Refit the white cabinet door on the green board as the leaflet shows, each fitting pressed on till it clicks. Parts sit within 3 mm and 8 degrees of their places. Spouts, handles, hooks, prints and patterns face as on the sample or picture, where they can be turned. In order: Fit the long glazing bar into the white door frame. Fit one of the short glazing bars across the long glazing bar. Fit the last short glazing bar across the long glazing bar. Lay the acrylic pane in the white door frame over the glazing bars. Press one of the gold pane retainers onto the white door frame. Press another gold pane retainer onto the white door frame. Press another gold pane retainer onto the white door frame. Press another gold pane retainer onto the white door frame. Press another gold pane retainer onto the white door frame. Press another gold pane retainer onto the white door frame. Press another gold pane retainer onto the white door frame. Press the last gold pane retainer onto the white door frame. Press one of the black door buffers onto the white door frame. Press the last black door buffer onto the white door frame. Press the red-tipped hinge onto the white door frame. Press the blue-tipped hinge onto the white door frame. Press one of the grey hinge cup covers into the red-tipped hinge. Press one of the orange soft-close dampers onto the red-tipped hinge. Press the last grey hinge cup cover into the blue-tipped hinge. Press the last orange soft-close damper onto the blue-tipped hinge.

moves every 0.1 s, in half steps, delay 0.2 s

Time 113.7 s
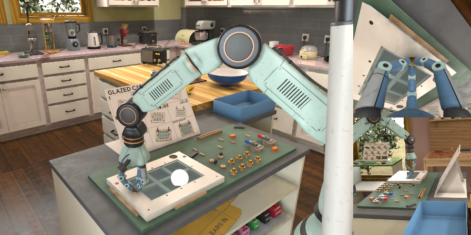C520 R470631448500600500428500569010t500487646i512507646m489505646e540520432

Ri504502501
Ri502502501
hold
Rm499501500
hold
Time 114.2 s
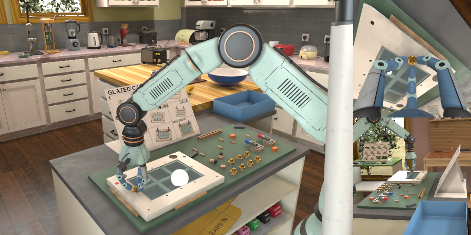C520 R470630448500600500428500569023t500480646i517510646m483509646e540520432

R500496500
R500482500
R504468501t500499500i501500500m499501500
R528464511
R554468523
R577478533
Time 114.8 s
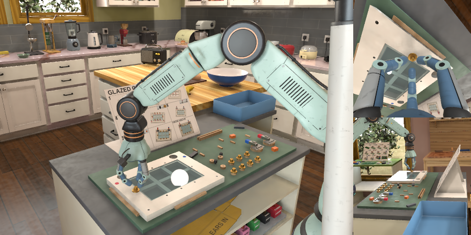C520 R472625449499600500428500569025t500479646i518510646m482510646e543516432

R593486539
R598494542
R598498542499500498500
R598500542
R598500542
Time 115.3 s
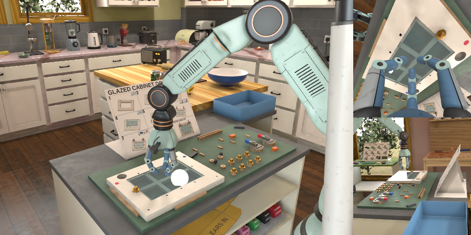C520 R496621459499600499428500569026t500479646i518510646m482511646e559504435

R598500542
R598500542
R598500542
R598500542
R598504542
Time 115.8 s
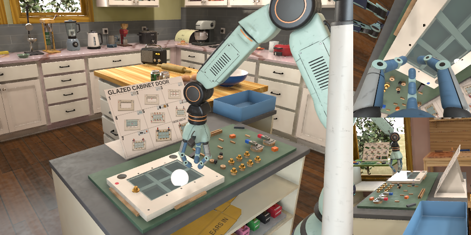C520 R523621470499600499428500569026t500479646i518510646m482511646e574497436

R596510543
R592520542
R584528535499500498500
R563526527
R540518516
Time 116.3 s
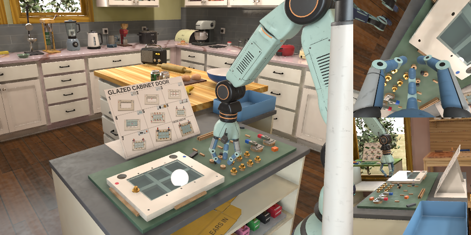C520 R548625481499600499428500569026t500479646i518510646m482511646e582495439

R519510507
hold
R500500500
hold
R500502500
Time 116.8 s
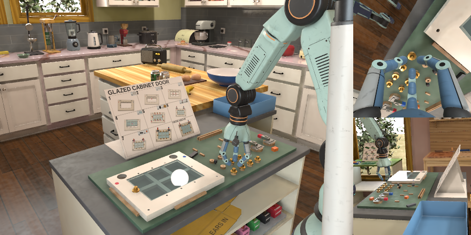C520 R553628483499600499428500569026t500479646i518510646m482511646e583496441

R499510498
R501520498
R499524498
R499524498t500504500i496498500m504498500
R500516500
R500508500i496498500m504498500
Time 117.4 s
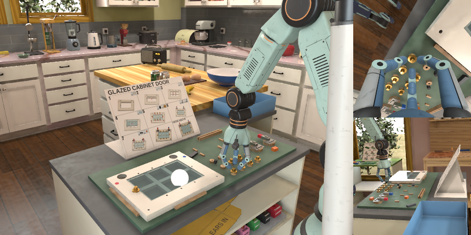C520 R553632483500600499428500569026t500479646i518510646m482511646e581498444

Rt500504500i496498500m504498500
Ri496498500m504498500
Rt500504500i496498500m504497500
Rt500504500i496497500m504497500
Rt500504500i496497500m504497500
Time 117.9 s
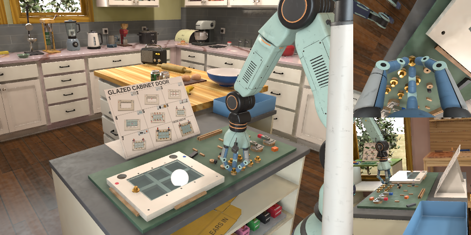C520 R553634482500600499428500569012t500485646i512507647m488507647e580498445

Rt500499500i499499499m501499499
Rt500502498i495497496m506497496
Rt500506497i491495494m510495494
Rt500509496i489494494m511494494
hold
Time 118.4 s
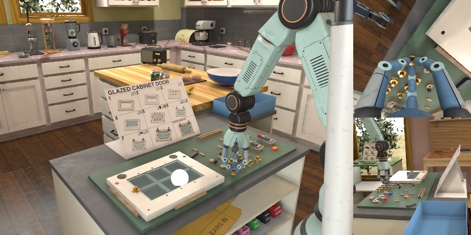C520 R553633482500600499428500569008t500487646i510505646m490506646e580498445

R500498500
R500484500t500506497i492496495m508495495
R500468500t500504498i493497497m507496497
R496454501
R485448498
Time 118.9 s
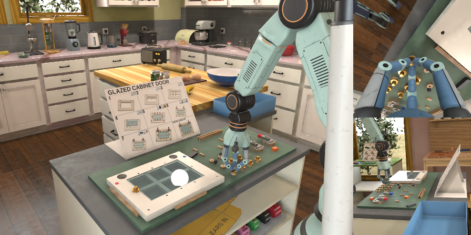C520 R553631482500600499428500569007t500488646i509505646m490505646e582496442

R449460495m507496496
R411478491
R391490488
R391496488
R391498488t500506497i492495495m509495495
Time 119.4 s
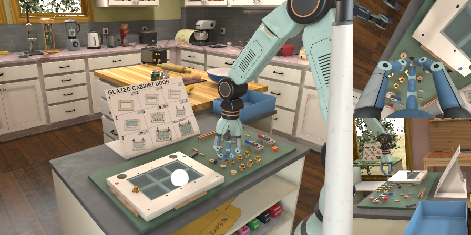C520 R540621481500600499428501569007t500488646i509505646m490505646e579496439

R391500488501500502500t500507496i491495494m510495494
R391500488i490495494m510494494
R391500488
R393502487
R393502487
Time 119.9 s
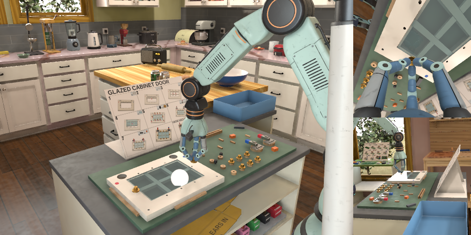C520 R511621478500600499428501569006t500488646i509505646m490505646e564504442

R393504487
R393508487
R397518488
R408526489
R432524493
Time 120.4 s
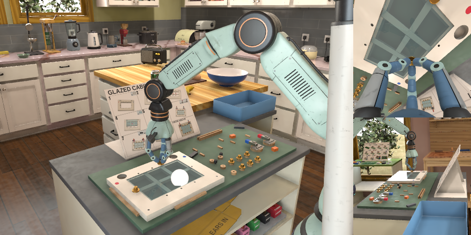C520 R481622475500600499428501569006t500488645i509505646m490505646e547518443

R458518497
R481508499
R496502499
hold
hold
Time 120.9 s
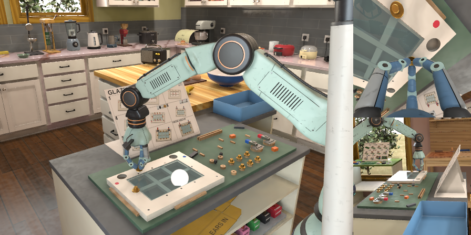C520 R468627474500600499428501569006t500488645i509505646m490505646e539526443

R498504501
R496508499
R496512499
R498514501
R500514500
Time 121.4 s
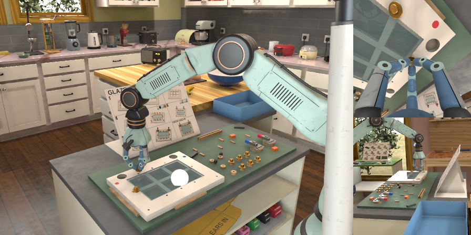C520 R468628473500600499428500569006t500488645i509505646m490505646e539527443

R500512500
R500508500
hold
hold
R500512500
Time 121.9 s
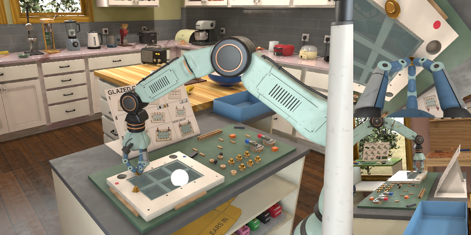C520 R467631474500600499428500569006t500488645i509505646m490505646e538528444

R500522500
R500528500i492494495
R501534498
R501532498i490495495m510495495
R501530498
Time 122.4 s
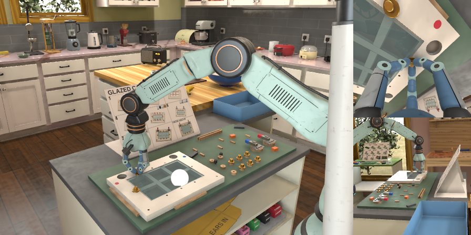C520 R467632474499600500428499569006t500487645i509505645m490505645e538529444

R499518498
R499506498t500505498i493496497m508496497
R501498498t500502499i498498499m503498499
R502494499t500499500i501500500m499500500
R500494500t500497500i503501500m498501500
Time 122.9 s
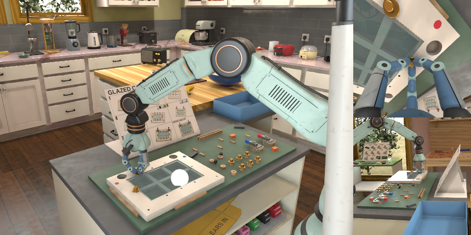C520 R467631474499600499428500569007t500487645i509505645m490505645e538528444

Rt500496500i503502499m497501499
Ri502501499m498501499
Rt500499500i503502500m498501500
Rt500498501i504502501m497502501
Rt500498501m497502501
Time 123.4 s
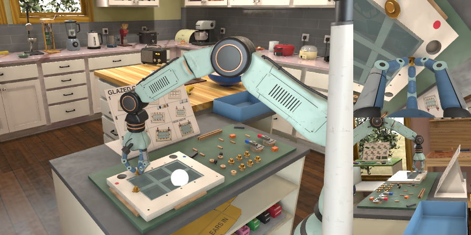C520 R467631474500600499428500569015t500483645i512507645m487507645e538528444

R500496500t500498501i503502501m497502501
R500482500t500498501i502501501
R504468501t500498501i502501501m498502501
R524458506500502500500t500498500
R549460514
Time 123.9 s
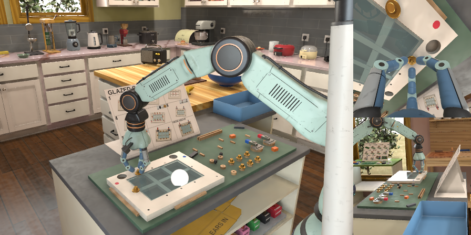C520 R467628474500600499428500569022t500481647i516510646m483509646e539526443

R575470525500504500500i501501500
R593484531
R602494533499504498500
R604498532
R604500532499502498500
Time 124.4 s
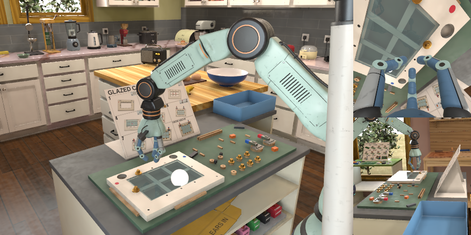C520 R485620479499600499430500571025t500479646i518511647m482510647e553513444

R604500534499504498500
R604500534
R604500532500504500500
R604500532
R604500534501504498500
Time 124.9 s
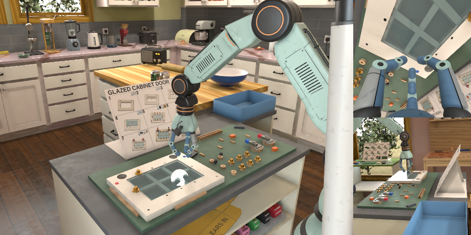C520 R514620488499600499432500573025t500479646i518511647m482510647e568503445

R604504534
R601512531499504498500
R595524530
R586534529499504498500
R565530520
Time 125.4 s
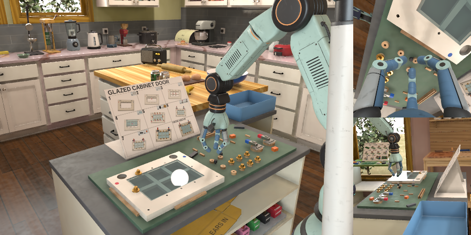C520 R541622496499600499435500576026t500479646i518511647m482510647e579499447

R540520512
R520510505
hold
hold
hold
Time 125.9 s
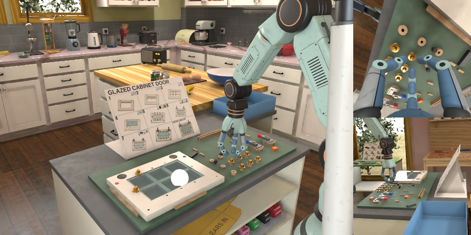C520 R554628500499600499436500576026t500479646i518511647m482510647e581500450

R498510501
R498522501
R498526501502500501500
R500524500t500505500i496497500m504497500
R500516500500500500500
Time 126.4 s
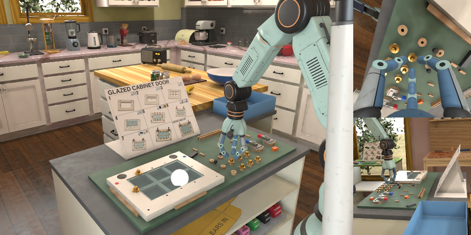C520 R554631500500600499436500576026t500479646i518511647m482510647e580502452

R500508500t500505500i496497500m505497500
Rt500505500i496497500m505497500
Rt500505500i496498500m505497500
Rt500505500i495498500m505497500
Rt500505500i495498500
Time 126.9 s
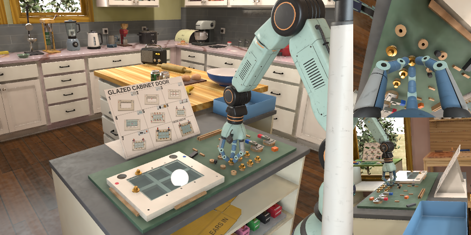C520 R554634500499600500436500576013t500486647i513507647m488507647e579503454

Rt500501499i498499499m503499498
Rt500504497i495497496m507496495
Rt500508496i491494494m511494493
Rt500507497i492495495m509495495
Rt500506497i492496496m508495496
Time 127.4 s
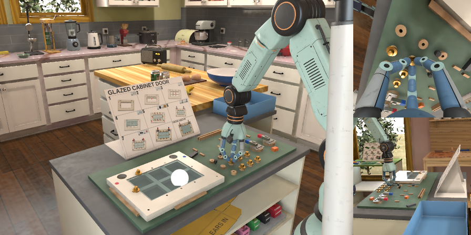C520 R554634500499600500436500576008t500488646i511506646m490506647e579503454

hold
R500498500
R500486500
R499470498
R497454497
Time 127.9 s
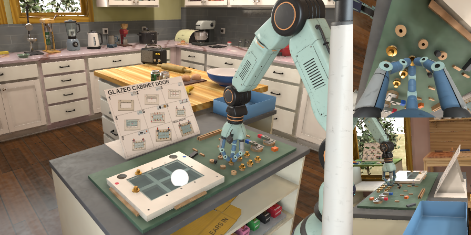C520 R554633500499600500436500576007t500489646i511506646m490506647e580502453

R492448492
R466460468
R439476442
R425488427
R423494423
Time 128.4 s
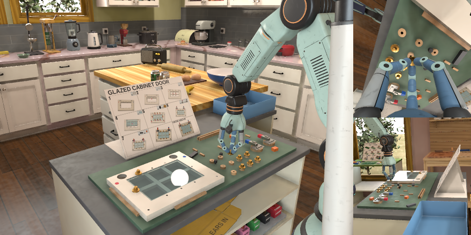C520 R549622495499600500436500576007t500489646i511506646m490506647e581497444

R424498425t500507497i492495495m509494495
R424500425i490494494m510494494
R422500426t500508496i489494494m511493494
R422500426
R424500425
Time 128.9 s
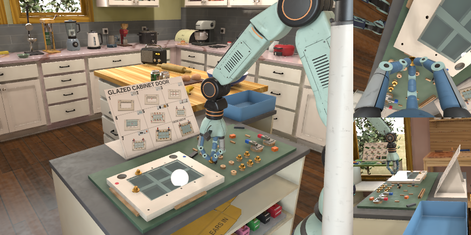C520 R528621475500600500436500576007t500489646i510506646m490505647e575497437

R424502425
R424504425
R426510425
R429518430
R435524437
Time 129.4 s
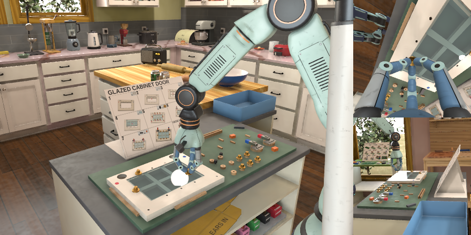C520 R508622455500600500436500576007t500489646i510506646m490505647e565500432

R452522453
R469516471
R486508487t500507497i492495496m510495495
Rt500506497i493495496m508496495
hold
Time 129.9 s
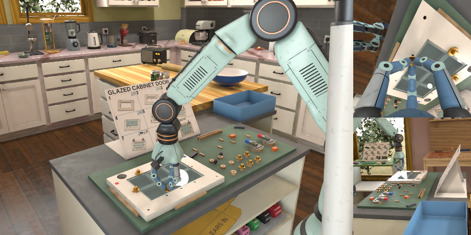C520 R495627442500600500435500576007t500489646i510506646m490505647e556505429

R502500499m508495496
Ri493496496
R502504499
R502510499
R502512499
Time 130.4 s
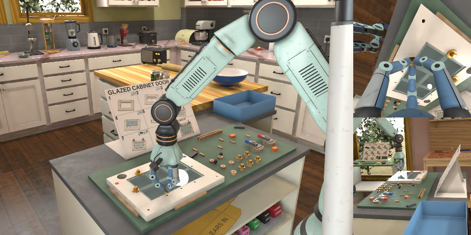C520 R495627442500600500436500576007t500489646i511506646m490506647e556505429

R500514500
R500514500
R500514500
R500508500
hold
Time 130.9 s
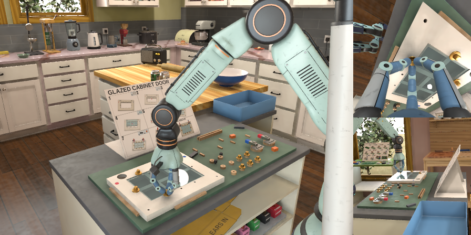C520 R495630442500600500436500576007t500489646i511506646m490506647e554506430

Rt500507497i492495496m509494495
Rt500508496i491494495m510493494
R500504500i490494494m511493493
R500512500
R500522500
R501528498i490494495
R501532498
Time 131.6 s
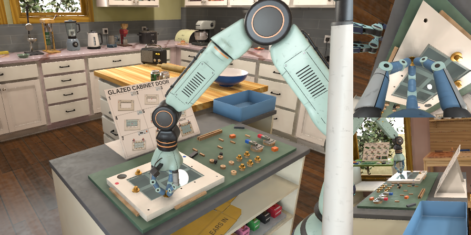C520 R495631442500600500436500576006t500489646i510506645m490505646e553507430

R499534498
R499530498
R499518498
R499506498t500506498i492496497m509495497
R501498498t500502499i497499499m503498499
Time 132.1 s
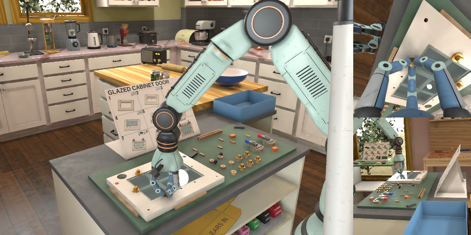C520 R495632442499600500436500576006t500489646i510506645m490505645e553507430

R501494498t500499500i501500500m500500499
Rt500497499i503501499m498501499
R500496500t500495499i504502499m496502499
Rt500494500i505503500m495503500
Rt500495501m495503501
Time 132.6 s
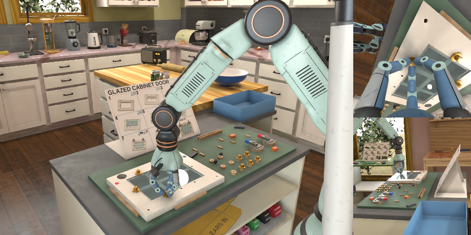C520 R495631442500600500436500576011t500487646i512507645m488507646e554506430

hold
Rt500498501i501501501
hold
hold
R500484500
R502468501
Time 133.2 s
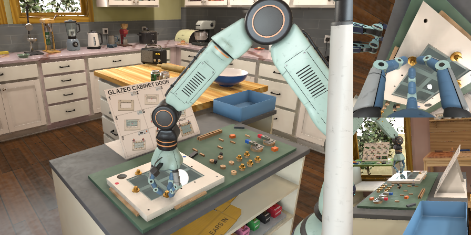C520 R495630442500600500436500576023t500480647i517510647m483509646e554506430

R515458510
R533460524t500499500i501501500m499501500
R555470541
R572482553
R582492559
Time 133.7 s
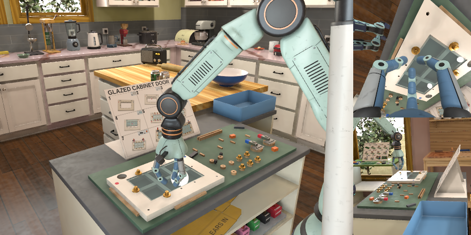C520 R502621447500600500436500576025t500480647i518510647m482510646e563500430

R583498561
R583500561
R583500561
R582500559
R583500561
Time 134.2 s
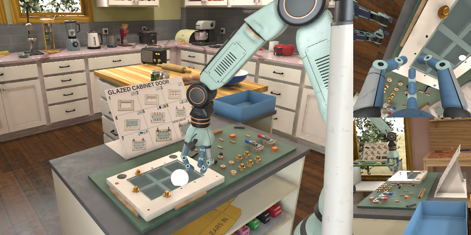C520 R524620463499600499435500576026t500479647i518511647m482510646e576495433

R583500561
R584500560
R582508559
R582516559
R575526556
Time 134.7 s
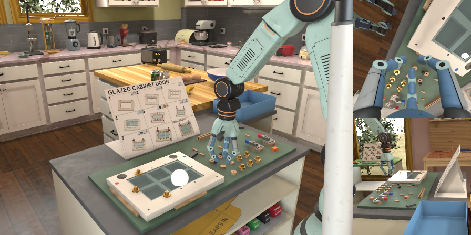C520 R546621479499600499436500576026t500479647i518511647m482510646e584493436

R567532548
R549530535
R531520523
R515510510
hold
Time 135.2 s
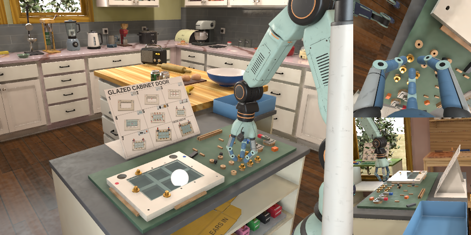C520 R562628490499600499436500576026t500479647i518511647m482510646e586496444

R500500500
hold
R500502500
R500510500
R500520500
R500524500
